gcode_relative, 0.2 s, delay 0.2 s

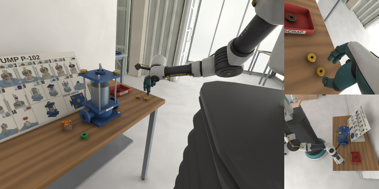R 335 -656 63, 0 1 -100, 37 -93 -1, 42, tips 15 18 124, 24 75 126, 6 76 125, -10 40 66, -21 39 60. Base. Camera 211 210 435, 16 -90 -42, -97 -22 10

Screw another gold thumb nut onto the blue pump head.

G4 P0
